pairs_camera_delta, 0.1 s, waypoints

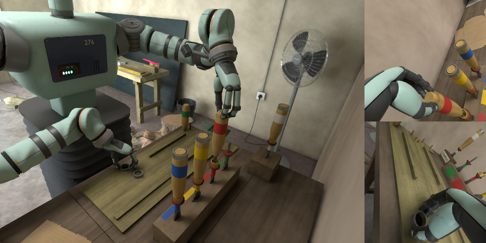R -195 151 697, -5 88 47, 100 4 4, 28, tips 13 18 105, 20 59 105, 5 59 105. L 97 -23 485, -4 89 46, -35 -45 82, 16, tips 13 -23 105, 21 -52 106, 5 -52 104. Base. Camera 491, 5 -87 -48

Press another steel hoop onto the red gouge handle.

R: position x=+0 y=+0 z=+0 rotation rx=+0.4 ry=+0.3 rz=-0.5 grip=-17 thumb thumb_x=+0 thumb_y=+3 thumb_z=+0 index index_x=+0 index_y=-4 index_z=+0 middle middle_x=+1 middle_y=-2 middle_z=+0 | L: position x=+0 y=+1 z=+1 rotation rx=+0.0 ry=+0.0 rz=+0.0 grip=-14 thumb thumb_x=+2 thumb_y=-16 thumb_z=-4 index index_x=-2 index_y=+11 index_z=-4 middle middle_x=+1 middle_y=+5 middle_z=-2 | base forward=+0 left=+0 turn_left=+0.0
